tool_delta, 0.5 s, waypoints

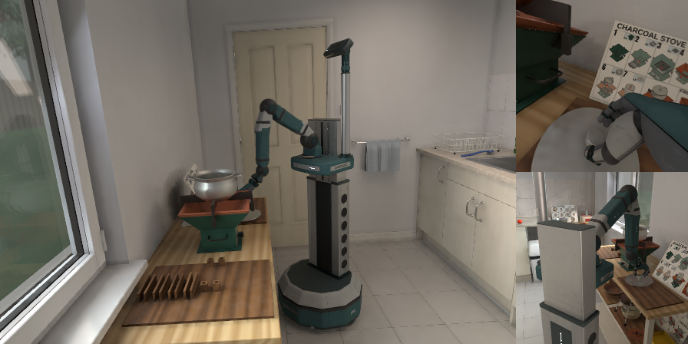R -120 604 1716, -2 91 -42, -100 0 7, 47, tips 15 17 124, 21 78 125, 4 80 125. Base. Camera 668, -1 23 97, 100 6 0

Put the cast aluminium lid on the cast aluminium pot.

R495500512500500500503t500499500i500500500m500498500 B500500500
